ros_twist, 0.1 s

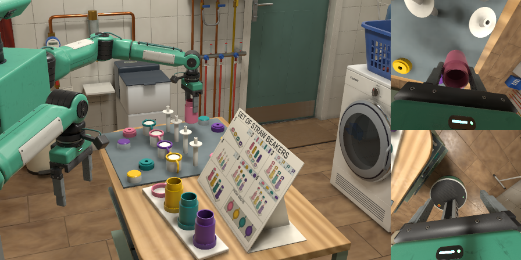R 362 -267 270, 0 -1 -100, -21 -98 1, 110. L 540 685 112, 1 0 -100, -55 83 -1, 57. Base. Camera 737 -1224 873, -8 91 -41, 99 10 2

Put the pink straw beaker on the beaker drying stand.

right_twist: {linear: {x: 0.000, y: 0.000, z: 0.000}, angular: {x: 0.00, y: 0.00, z: 0.00}}
right_gripper: {position: 0.110}
left_twist: {linear: {x: -0.011, y: -0.064, z: 0.227}, angular: {x: 0.00, y: 0.00, z: 0.00}}
left_gripper: {position: 0.047}
cmd_vel: {linear: {x: 0.000, y: 0.000}, angular: {z: 0.00}}
